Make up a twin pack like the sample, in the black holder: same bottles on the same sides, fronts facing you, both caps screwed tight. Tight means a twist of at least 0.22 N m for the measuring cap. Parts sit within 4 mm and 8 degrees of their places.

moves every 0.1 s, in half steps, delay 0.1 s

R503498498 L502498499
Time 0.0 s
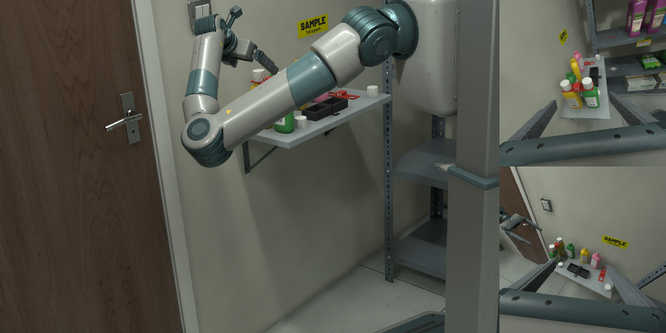C522 R605563757425560530542507591128e726493700 L495612713539558572583511446128e465623596

B500501503
B499503511
B498506521
B498509532
R497498495 B497512542
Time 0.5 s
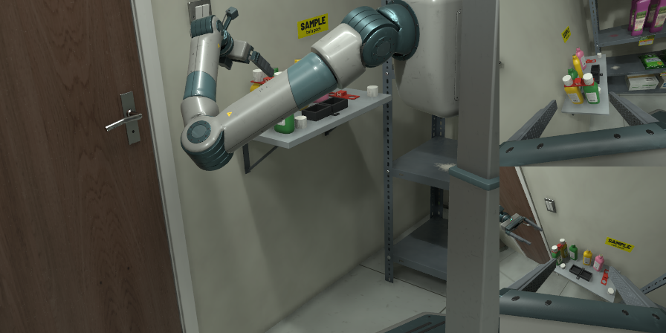C522 R598563755424560526537507592128e723493702 L490612706536558573586511449128e465623590

B496515551
B495517558
B495519565
L502498496 B494520571
B494521575
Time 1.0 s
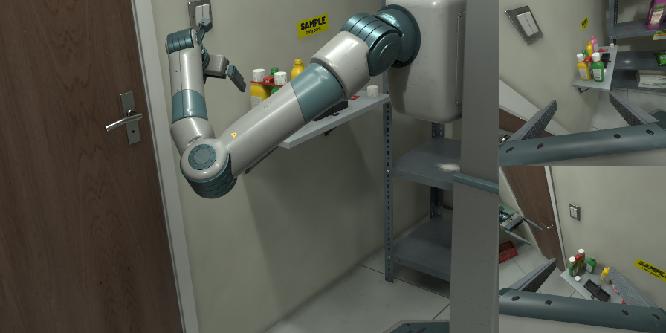C522 R562563740420560509516507598128e697493715 L468612669519558579594511469128e468623553

B494522577
B494522578
B493522578
B493522576
B494521572
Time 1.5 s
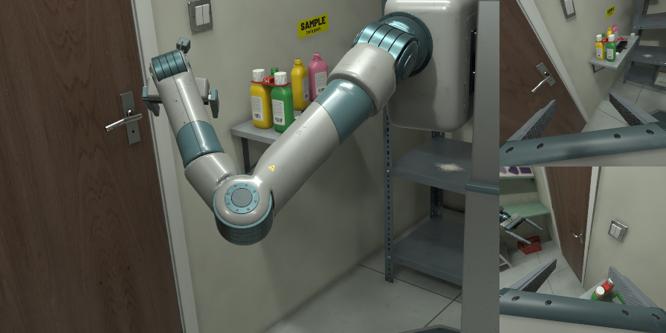C522 R520563708421560485487507599128e658493724 L451613612495558582599511498128e486623502

B495519567
B495517561
B496515553
B497513544
B497510535
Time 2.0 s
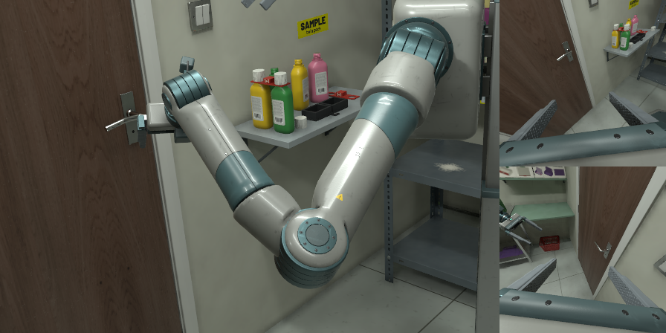C522 R496563675427560467464507593128e624493723 L451612566476558578597511521128e511623465

B498507525
B499504515
hold
hold
hold
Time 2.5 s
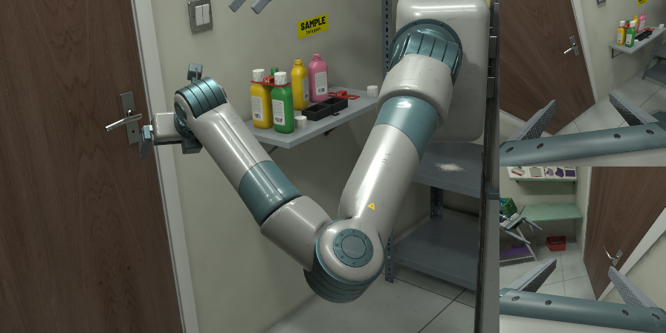C522 R490563665429560463458507591128e613493720 L453612553471558576595511528128e522623454

hold
hold
R508512518504486495493
R514526545511470491482
R522546578515450487500
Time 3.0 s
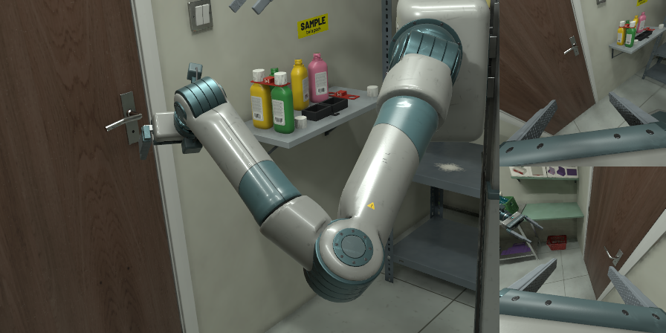C522 R491564666431561461455506589111e612495722 L453612553471558577595511528128e522623454

R528560601520438482488
R535566613521430481500
R538566614523426480488
R540566613527424482500
R541566615528422484489
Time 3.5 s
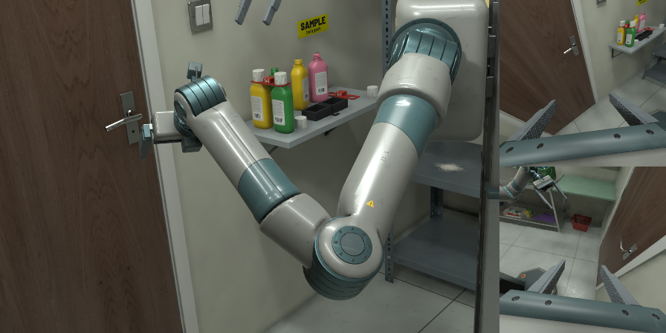C522 R496576687461575447421502561086e605524746 L453612554471558576595511528128e522623454

R538568619530422487500
R536568622532424491488
R533568626534424494500
R532566627535424496492
R529566626535424501500
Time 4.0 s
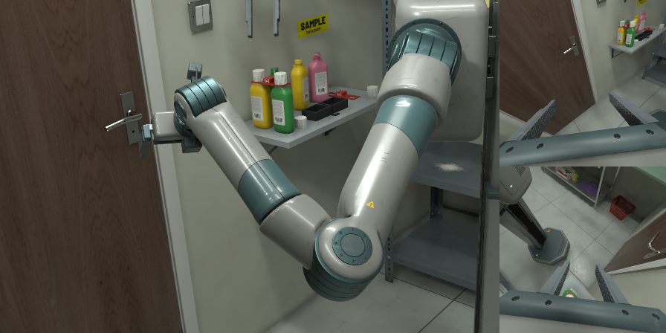C522 R503590712495588452401500512054e593530748 L453612554471558576595511528128e522623454

R527566627535424505496
R524566629535424508500
R523564632534424511500
R520564631532424516500
R518564631532422519500
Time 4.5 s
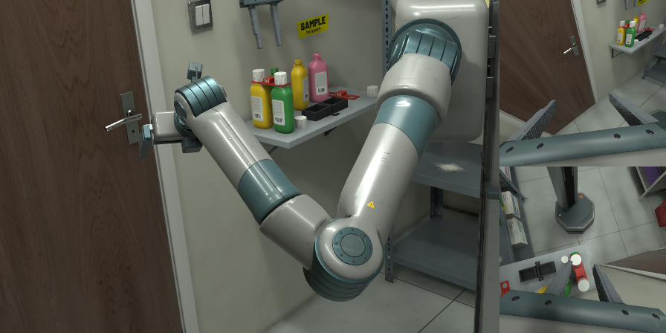C522 R508604738510596475409498459051e587533749 L453612553471558576595511528128e522623454

R515562630529424522500
R515560625528426521500
R512552609524436518500
R508540586521448516500e528540516
R503522554513466511500e518528511
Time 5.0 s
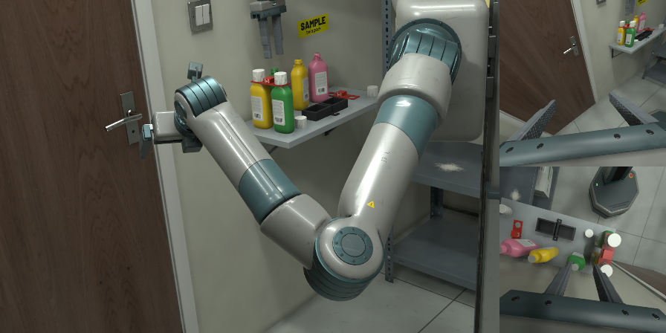C522 R511617763504600495440498420051e592541753 L453612554471558576595511528128e522623454

Re507514505
hold
hold
R502498499
hold
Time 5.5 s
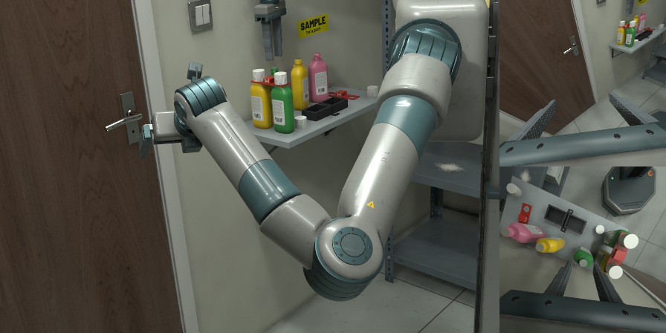C522 R511619768500600500450500414051e595545754 L453612553471558576595511528128e522623454

R501510497
R500528496501500502500
R499544494
R498552497
R501550497
R502544499
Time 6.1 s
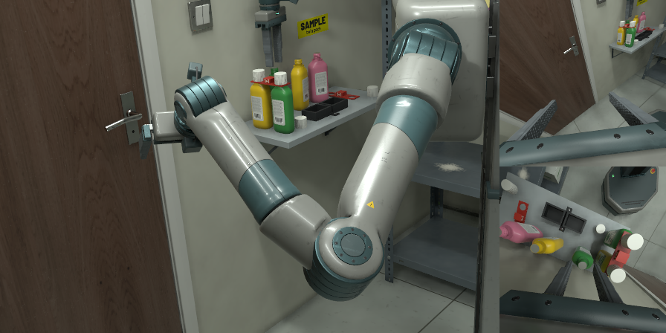C522 R511625768500600500450500414051e594547755 L453612554471558576595511528128e522623454

R502532499
hold
hold
hold
hold
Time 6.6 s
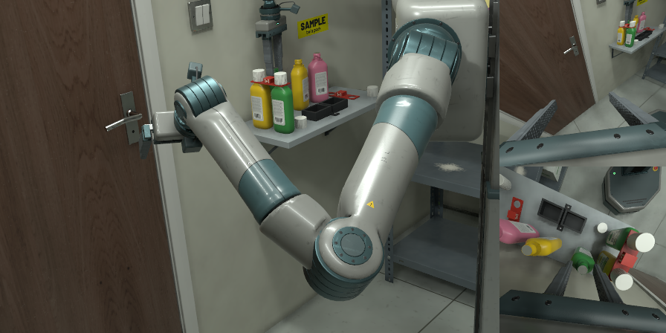C522 R510632768500600500450500414051e594549755 L453612554471558576595511528128e522623454

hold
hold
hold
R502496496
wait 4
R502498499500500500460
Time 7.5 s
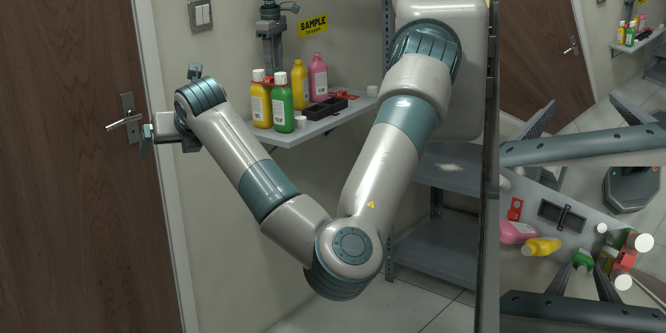C522 R510632768500600500450500414051e594549755 L453612554471558576595511528128e522623454

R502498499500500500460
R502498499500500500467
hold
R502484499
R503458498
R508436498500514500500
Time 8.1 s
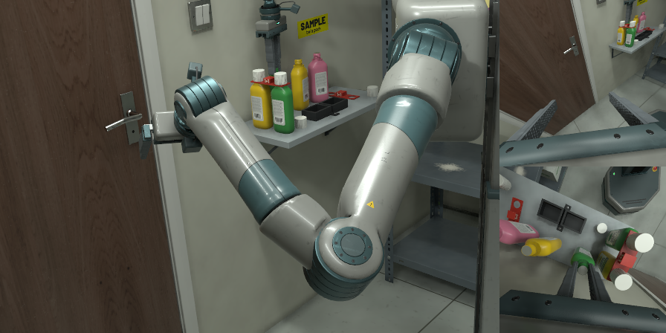C522 R511631768500600500450500414024e594548755 L453612554471558576595511528128e522623454

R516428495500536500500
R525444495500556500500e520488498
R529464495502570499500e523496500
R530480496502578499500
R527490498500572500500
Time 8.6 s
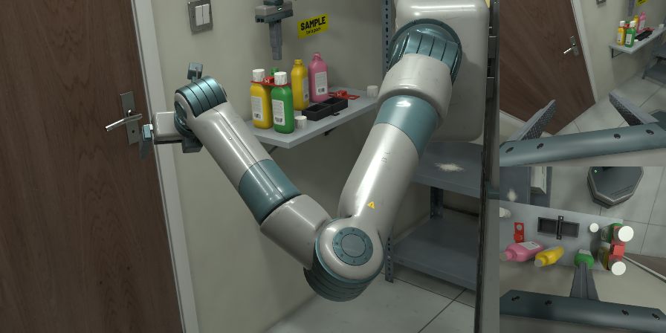C522 R514620767500600501425500434000e598546755 L453612553471558576595511528128e522623454

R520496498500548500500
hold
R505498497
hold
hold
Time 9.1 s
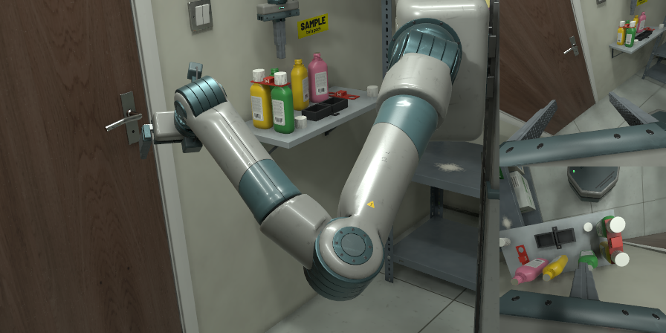C522 R517619767500600501410500456000e601546755 L453612554471558576595511528128e522623454

R502498499501498502536
R497500499504492502500
R490500499510482506540
R483502498515472510540
R477502497519464512540
R479502496519466512516
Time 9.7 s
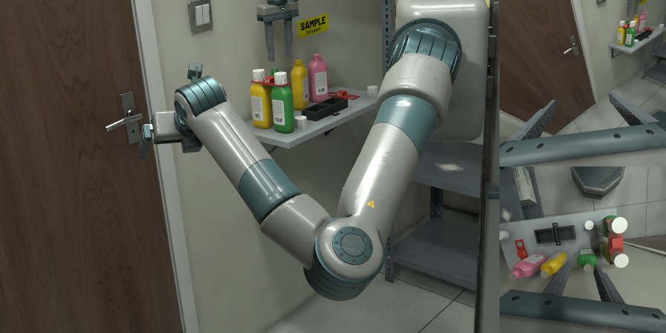C522 R515620767497600505414500449068e602546755 L453612554471558576595511528128e522623454

R482502497516472512500
R490500499509482508500
hold
hold
hold
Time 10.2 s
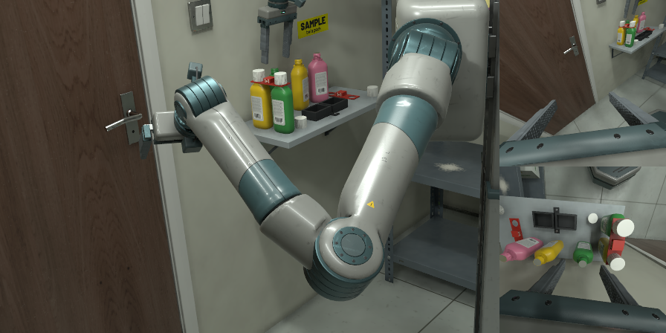C522 R512620767488598513425500434084e605548755 L453612554471558576595511528128e522623454

hold
R500522500
R498548501
R498574504
R496586505500498500500
R495592507e475524505
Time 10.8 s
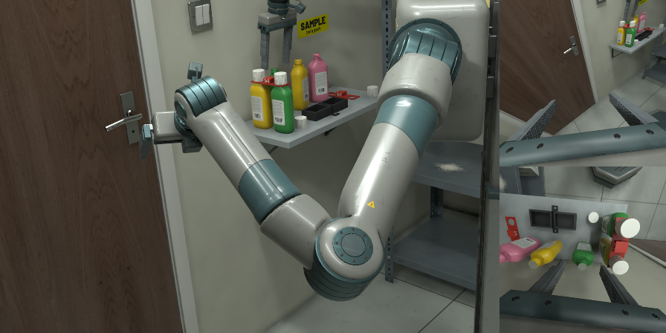C522 R511627767488598513425500434084e604549756 L453612553471558576595511528128e522623454

R495592507e475524505
R497582506500500500500e477522504
R498568504
R499552503
R501536502
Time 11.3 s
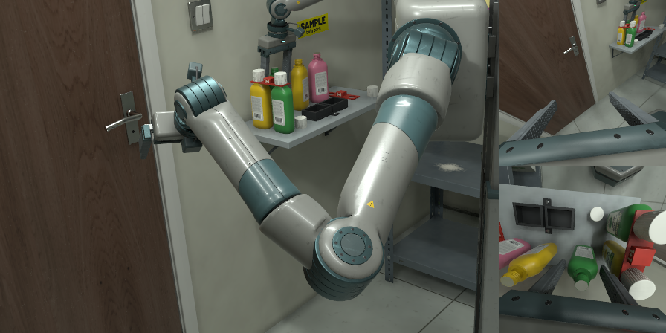C522 R510645769489599513425500433084e599553757 L453612554471558576595511528128e522623454

R500520500
hold
hold
hold
hold
